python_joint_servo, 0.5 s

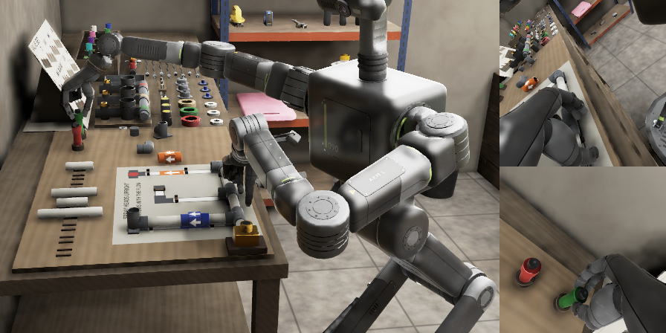R joints 115 84 -103 48 97 -60 -15, 428 -771 949, 0 0 -100, 92 -39 0, 17, tips 14 31 123, 25 64 125, 5 62 125, -10 41 58, -22 41 52. L joints 78 5 -76 110 86 -71 -15, 261 -149 897, 0 0 -100, 43 90 0, 52, tips 14 -13 124, 24 -80 126, 6 -80 125, -10 -40 66, -22 -39 59. Torso joints 227. Base. Camera 1094 1047 1571, -53 -76 -38, -82 57 2
right.servo_j([2.015, 1.461, -1.804, 0.835, 1.690, -1.044, -0.268])
right.gripper.move(0.017)
right.move_thumb(0.014, 0.031, 0.123)
right.move_index(0.025, 0.064, 0.125)
right.move_middle(0.005, 0.062, 0.125)
right.move_ring(-0.010, 0.041, 0.058)
right.move_little(-0.022, 0.041, 0.052)
left.servo_j([1.369, 0.087, -1.331, 1.918, 1.508, -1.233, -0.262])
left.gripper.move(0.052)
left.move_thumb(0.014, -0.013, 0.124)
left.move_index(0.024, -0.080, 0.126)
left.move_middle(0.006, -0.080, 0.125)
left.move_ring(-0.010, -0.040, 0.066)
left.move_little(-0.022, -0.039, 0.059)
torso.move(0.227)
base.move(0.000, 0.000, 0.000)

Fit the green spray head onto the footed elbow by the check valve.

right.servo_j([2.114, 1.436, -1.729, 0.839, 1.580, -1.186, -0.247])
right.gripper.move(0.003)
right.move_thumb(0.016, 0.051, 0.116)
right.move_index(0.022, 0.051, 0.121)
right.move_middle(0.005, 0.052, 0.121)
right.move_ring(-0.010, 0.042, 0.056)
right.move_little(-0.022, 0.042, 0.051)
left.servo_j([1.368, 0.088, -1.331, 1.918, 1.508, -1.233, -0.262])
left.move_thumb(0.014, -0.013, 0.125)
left.move_index(0.024, -0.081, 0.126)
left.move_ring(-0.010, -0.041, 0.065)
